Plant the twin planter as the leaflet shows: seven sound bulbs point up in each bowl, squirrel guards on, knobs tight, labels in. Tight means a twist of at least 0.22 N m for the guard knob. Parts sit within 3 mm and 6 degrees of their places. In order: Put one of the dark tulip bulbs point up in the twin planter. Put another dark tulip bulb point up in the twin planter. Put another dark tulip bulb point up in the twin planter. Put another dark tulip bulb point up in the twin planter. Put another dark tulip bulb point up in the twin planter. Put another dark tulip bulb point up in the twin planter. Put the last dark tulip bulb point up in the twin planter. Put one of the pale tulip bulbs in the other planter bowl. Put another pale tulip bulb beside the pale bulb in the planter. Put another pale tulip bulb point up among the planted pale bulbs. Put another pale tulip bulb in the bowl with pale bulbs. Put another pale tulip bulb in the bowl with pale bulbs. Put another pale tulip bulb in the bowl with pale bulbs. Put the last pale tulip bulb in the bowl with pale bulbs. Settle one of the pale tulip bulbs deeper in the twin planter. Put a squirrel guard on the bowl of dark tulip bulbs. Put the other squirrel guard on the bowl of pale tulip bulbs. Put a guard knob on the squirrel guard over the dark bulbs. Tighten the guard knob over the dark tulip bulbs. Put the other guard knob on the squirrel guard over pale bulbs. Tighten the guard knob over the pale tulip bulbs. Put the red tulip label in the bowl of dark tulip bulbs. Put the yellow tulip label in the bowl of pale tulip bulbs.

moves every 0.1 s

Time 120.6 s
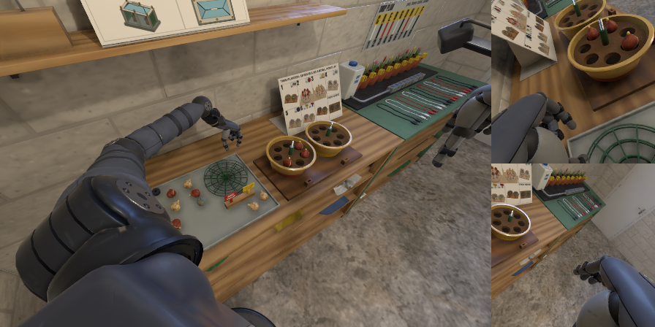C548 R591563315500600500568500573096t515488623i521606624m504606625r487607622l472604602e616544233 L483647403505598479419492441024t515480624i515426626m506457574r490459566l479461559e424592334 E543547

L445512471492504492500
L447511469493505493500
L449511468494505494500
L451511467494505494500
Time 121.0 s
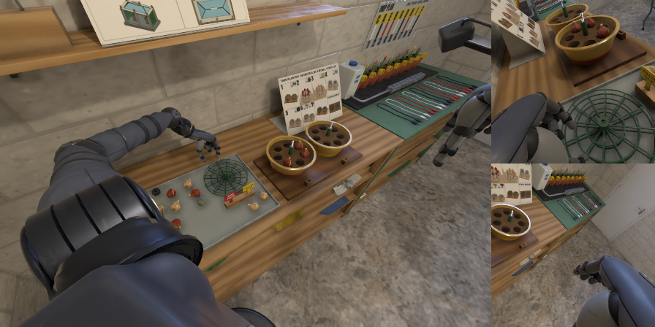C548 R591563315500600500568500573096t515488623i521606624m504606625r487607622l472604602e615544233 L461651390513595470415495448024t515480624i515426626m506456574r490459566l479461560e408585324 E543547

L452510466495505495500
L452510464496505496500
L451511462497505496500
L450512461498504497500
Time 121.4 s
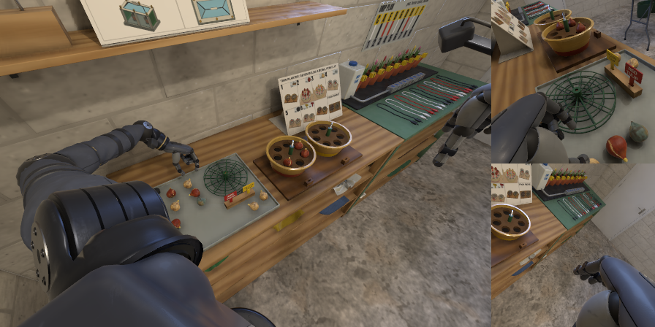C548 R591563315500600500568500573096t515488623i521606624m504606625r487607622l472604602e615544233 L441655375517592465411500454024t515480624i515426626m506456574r490459566l479461560e398584312 E543547

L453513464e484505469
L459513469498501499500e488502475
L469515477498500499500
L479516485498499500500
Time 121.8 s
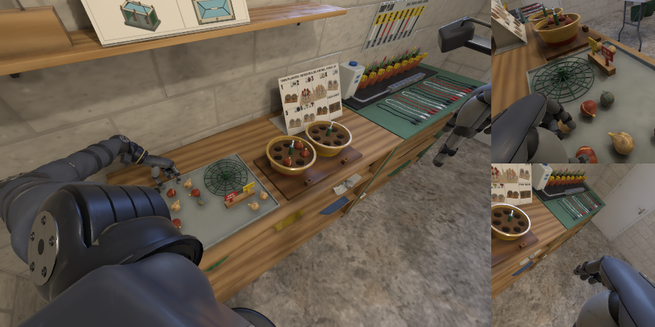C548 R591563315500600500568500573096t515488623i521606624m504606625r487607622l472604602e616544233 L425661364519591464411501454024t515480624i515426626m506456574r490459566l479461560e392587302 E543547

L489511493
hold
hold
L500500499
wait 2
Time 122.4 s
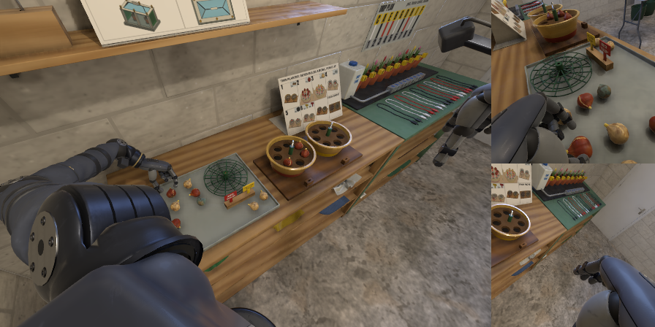C548 R591563315500600500568500573096t515488623i521606624m504606625r487607622l472604602e615544233 L423663362519591463411500454024t515480624i515426626m506456574r490459566l479461560e392588300 E543547

hold
hold
L500500499
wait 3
L500509501t500505500i500495500
L501518502500501499500
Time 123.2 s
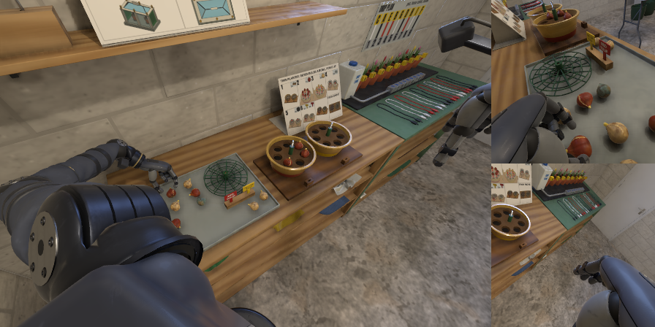C548 R591563315500600500568500573096t515488623i521606624m504606625r487607622l472604602e615544233 L423664362519591463411500454025t515481624i515425626m506456574r490459566l479461560e393589301 E543547

L501520501
L500517501500500500500
L500511500
hold
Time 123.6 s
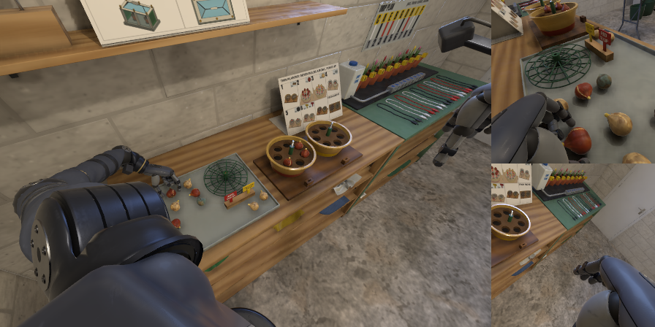C548 R591563314500600500568500573096t515488623i521606624m504606625r487607622l472604602e615544233 L424671362519591463411500455031t515484624i515422626m506456574r490459566l479461560e396593303 E543547

L500500499
hold
Lt500495500i500505500
Lt500494500
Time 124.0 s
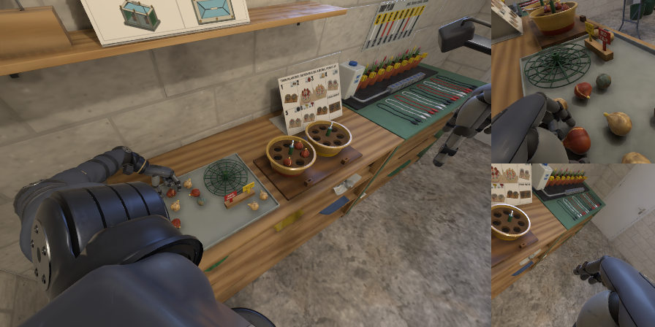C548 R591563315500600500568500573096t515488623i521606624m504606625r487607622l472604602e615544233 L424671362519591463411500455029t515484624i515423626m506456574r490459566l479461560e396593303 E543547

Li500506500
Lt500496500i500506500
Lt500496500i500506500
Li500506500
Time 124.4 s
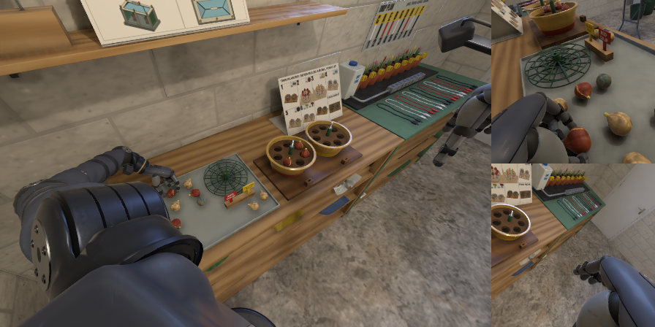C548 R591563315500600500568500573096t515488623i521606624m504606625r487607622l472604602e615544233 L424671362519591463411500455020t515478624i515429626m506456574r490459566l479461560e396593303 E543547

Lt500499500i500503499
Lt501495499i501507498m500500498r500500499l500500499
L500498500t501490498i501511497m500500497r500500497l500500497
L501488500t501489498i501510498m500500497
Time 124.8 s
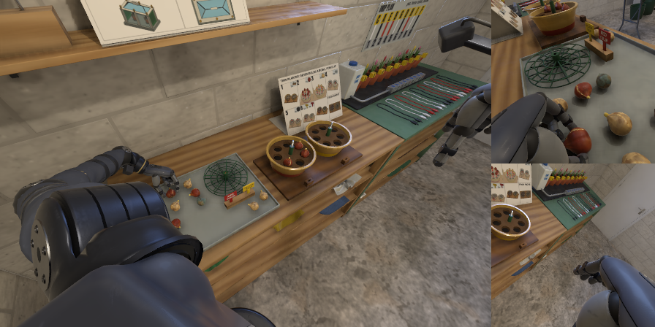C548 R591563315500600500568500573096t515488623i521606624m504606625r487607622l472604602e615544233 L424671362519591463411500455019t515478624i515432625m506456573r490459565l479460558e396593303 E543547

L504478501500501501500t501488498i501510498m500500497r500500497l501500497
L516475505500503503500m500500497r500500497e493481504
L531478511500505505500i502511497m500500497l500500498e498480515
L546484517499506507500m500500497r499500497l500500498
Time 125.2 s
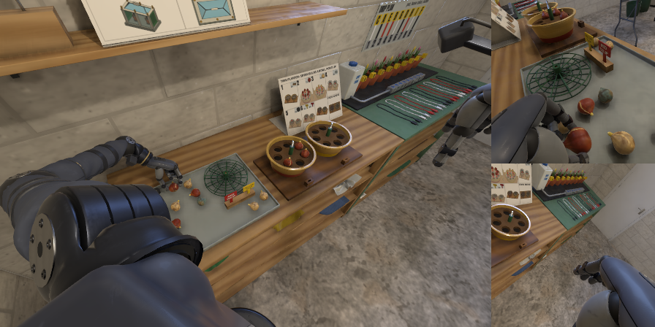C548 R591563315500600500568500573096t515488623i521606624m504606625r487607622l472604602e616544233 L430662365514592463409496458018t515477624i515432625m506456569r491460561l479460555e394586305 E543547

L554490521499507509500m500500497l500500498
L554492523501506510500m500500497r500499497l500499498
L550493522503504509500
L546492519505503509500i501511498m500500497r500499498l500499498
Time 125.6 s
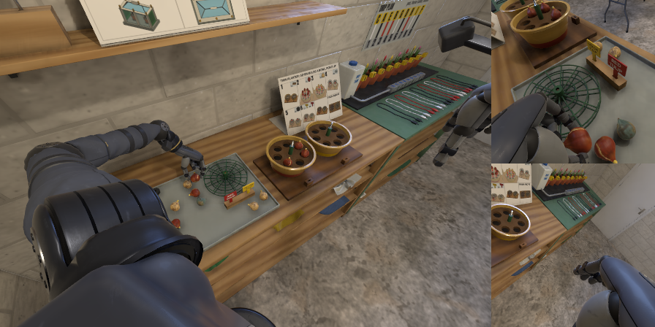C548 R591563314500600500568500573096t515488623i521606624m504606625r487607622l472604602e615544233 L452658373497593462407483466018t515477624i516432625m507456565r490459558l479459553e401581319 E543547

L544491517507502508500
L545490517508502508500
L548490517509502509500m500499499r500499499l500499499
L552487518512502509500
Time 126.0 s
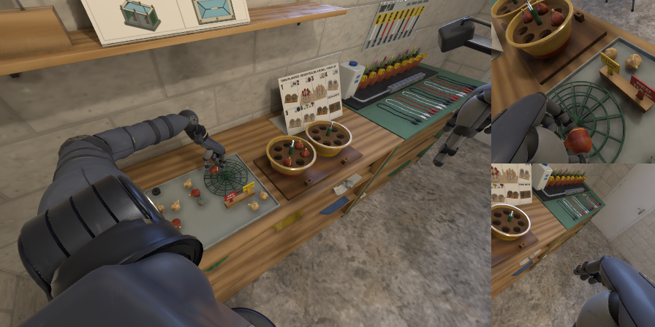C548 R591563315500600500568500573096t515488623i521606624m504606625r487607622l472604602e615544233 L471655382483595472409475467019t515477624i515432626m507456563r490458557l478459551e411585328 E543547

L555485516514502509500
L557483513515502510500
L558482511517502510500
L559482508519502508500
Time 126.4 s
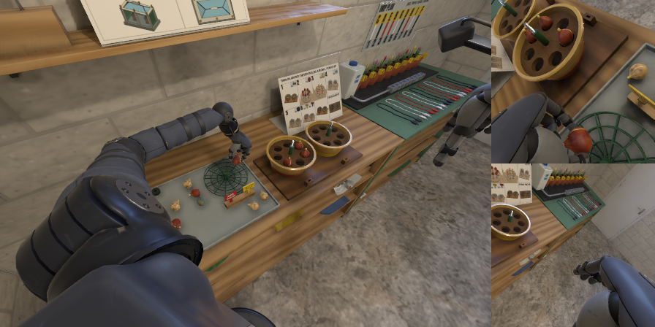C548 R591563315500600500568500573096t515488623i521606624m504606625r487607622l472604602e615544233 L494648388469595494412469464019t515477624i515432626m507455562r490458556l478458551e426592335 E543547

L560483504520502507500
L560485501521502507500
L560486499522501506500
L559489497522501504500
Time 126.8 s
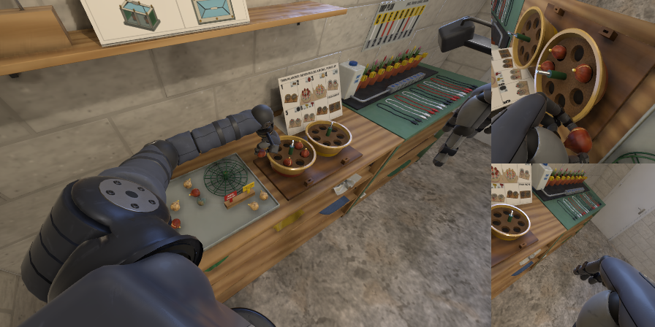C548 R591563315500600500568500573096t515488623i521606624m504606625r487607622l472604602e615544233 L520641391460589522414472457019t515477624i515432626m507455562r490458556l478458551e446598339 E543547

L559492495523501502500
L557498493524501501500
L554503493523500499500
L547511494521500498500
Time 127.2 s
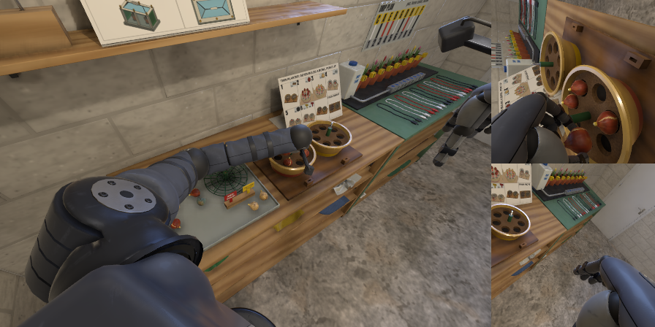C548 R591563315500600500568500573096t515488623i521606624m504606625r487607622l472604602e615544233 L544639390459576551414487450019t515477624i515432626m507455562r490458556l478458551e466604337 E543547

L540518495519501497500
L527525496514501498500
L515527497510501499500
L505519499
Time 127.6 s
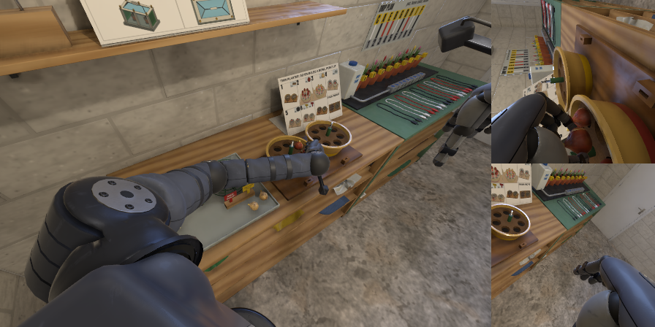C548 R591563315500600500568500573096t515488623i521606624m504606625r487607622l472604602e615544233 L558646389461564566414501449019t515477624i515432626m507455562r490458556l478458551e476610331 E543547

Lt500488497r499499499
hold
L499501500
L500501500
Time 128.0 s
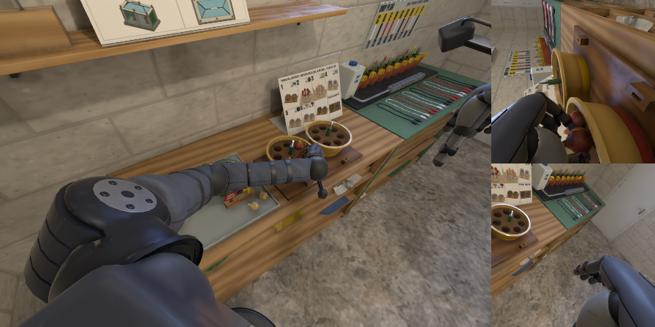C548 R591563315500600500568500573096t515488623i521606624m504606625r487607622l472604602e615544233 L558648388462563567414501449019t515477624i515432626m507455562r490457556l478458551e477610330 E543547

L500504501
L500509501501500501500
L500510501
L500509500
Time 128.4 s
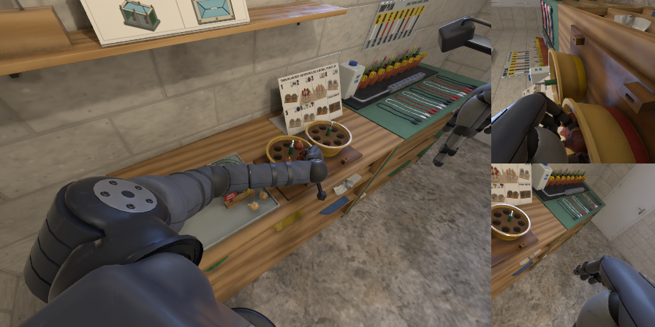C548 R591563315500600500568500573096t515488623i521606624m504606625r487607622l472604602e615544233 L558651389461563568414501449019t515477624i515432626m507455562r490457556l478458551e477611330 E543547

hold
L500502500
hold
hold
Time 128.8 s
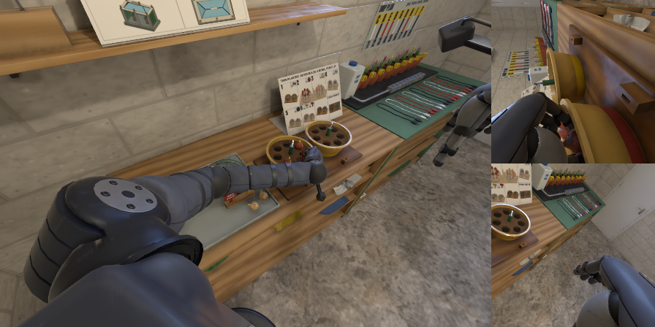C548 R591563315500600500568500573096t515488623i521606624m504606625r487607622l472604602e615544233 L558653389461563568414501449019t514477624i515431626m507455562r490457556l478458551e478611329 E543547

Lt501491498i501509498
Lt501497499i501504499
Lt500501500i500499500
Lt500502500i500498500
Lt500503500i500497500
Lt500503500i500497500
Li500497500m500500501r500500501
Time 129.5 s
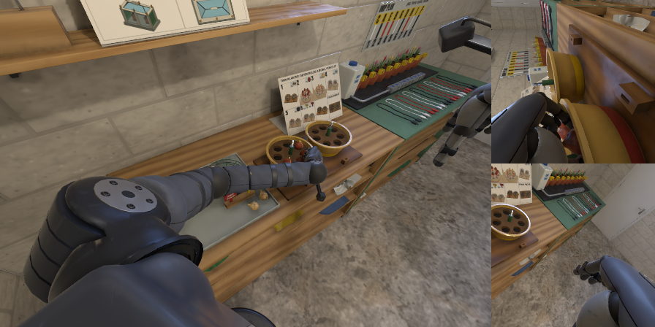C548 R591563315500600500568500573096t515488623i521606624m504606625r487607622l472604602e615544233 L558653389461563568414501449025t513481624i515427626m507455562r490457556l478458551e477612329 E543547

Lt501500500m500501505r500501502l500501501
L500498499m500502507r500502506l501502505
L500489499m500502507r500501504l500502504
L499477499499499501500m500500506r500501506l501502506e498491507
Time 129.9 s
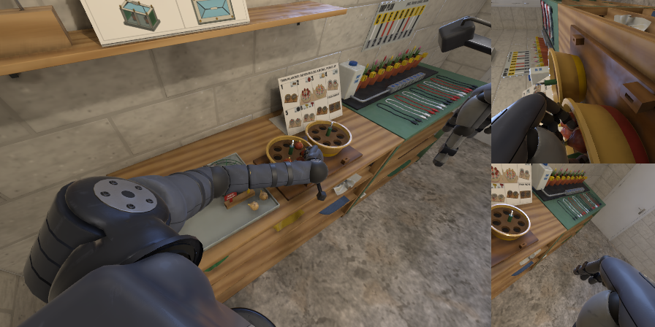C548 R591563315500600500568500573096t515488623i521606624m504606625r487607622l472604602e615544233 L558650389461563567414501449024t514480624i515426626m507457570r490459561l478460555e477611330 E543547

L489472494499495502500m500499504r500501505e495491508
L478473487499491503500t501500501m500499503l501500504
L465480477497487504500r500500502
L455487471496483505500l500500501
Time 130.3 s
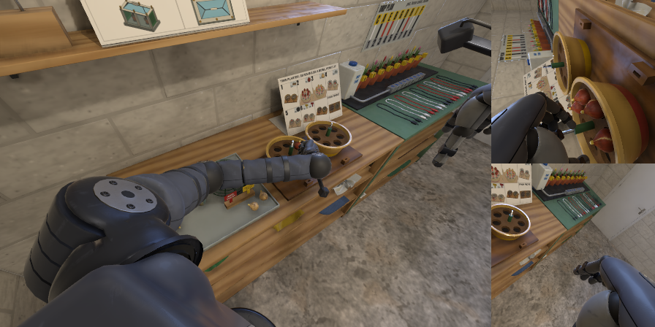C548 R591563315500600500568500573096t515488623i521606624m504606625r487607622l472604602e615544233 L546640381449563559422495438025t515480625i515426626m507456574r490460566l479461560e473610332 E543547

L450492467495482506500i500501500
L448494467495482505500
L448495466496483505500e478506496
L450496467497484505500e479510491
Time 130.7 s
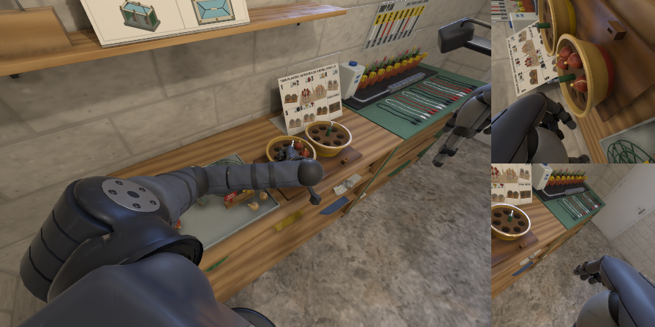C548 R591563315500600500568500573096t515488623i521606624m504606625r487607622l472604602e615544233 L524637367433562541440487421024t515480625i515426626m507456574r490460566l478461560e464613330 E543547

L461497474497488503500e488531467
L471499482498491502500e496541452
L474501485499493503500e500535453
L473500484499493503500e498527457
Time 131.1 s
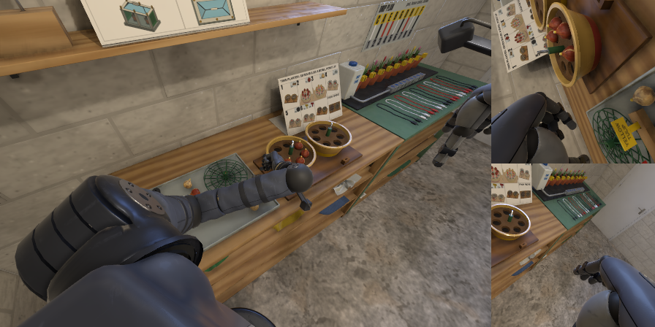C548 R591563315500600500568500573096t515488623i521606624m504606625r487607622l472604602e615544233 L511637358427561531450483415024t515480625i515426626m507456574r490460566l478461560e460626314 E543547

L462501478499492502500e491526450
L450502472499491502500e483524443
L444504469500492502500e477520437
L443506469501493502500e472513434
